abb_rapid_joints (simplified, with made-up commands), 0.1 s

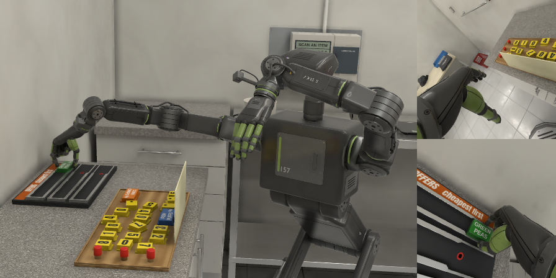R joints 115 91 -101 70 61 -75 42, 377 -744 33, 0 1 -100, 46 -89 -1, 28, tips 14 17 124, 15 76 125, 6 44 67, -10 42 58, -22 40 53. L joints 128 16 -83 95 92 -97 79, 426 -9 238, 0 0 -100, -100 0 0, 96, tips 15 12 123, 21 -106 124, 4 -106 125, -13 -107 122, -28 -104 102. Torso joints 277. Base. Camera 1713 714 671, -81 -53 -27, -55 83 3
T_ROB_R: MoveAbsJ [114.7,90.8,-100.9,70.1,61.2,-75.0,41.8], v10, fine, tool0;
T_ROB_R: g_MoveTo 27.9;
T_ROB_R: Set_thumb [14.5,17.1,124.3];
T_ROB_R: Set_index [14.8,76.1,125.2];
T_ROB_R: Set_middle [6.4,44.0,66.8];
T_ROB_R: Set_ring [-9.6,41.8,58.3];
T_ROB_R: Set_little [-22.0,40.4,53.1];
T_ROB_L: MoveAbsJ [127.9,16.5,-82.9,95.1,91.6,-97.2,78.8], v10, fine, tool0;
T_ROB_L: g_MoveTo 96.0;
T_ROB_L: Set_thumb [15.1,12.0,123.1];
T_ROB_L: Set_index [21.1,-105.7,124.2];
T_ROB_L: Set_middle [4.0,-106.2,125.3];
T_ROB_L: Set_ring [-12.5,-106.9,121.5];
T_ROB_L: Set_little [-28.1,-104.4,102.2];
Set_torso [277.5];
Set_base [0.0,0.0,0.0];

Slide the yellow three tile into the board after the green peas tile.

T_ROB_R: MoveAbsJ [114.9,90.6,-100.5,69.8,61.1,-75.5,41.5], v20, fine, tool0;
T_ROB_R: g_MoveTo 27.3;
T_ROB_R: Set_thumb [14.5,18.1,124.3];
T_ROB_R: Set_index [15.9,76.1,125.2];
T_ROB_R: Set_middle [6.4,44.0,72.8];
T_ROB_R: Set_ring [-9.6,40.6,62.4];
T_ROB_R: Set_little [-22.0,39.5,56.1];
Set_base [0.1,0.1,0.0];
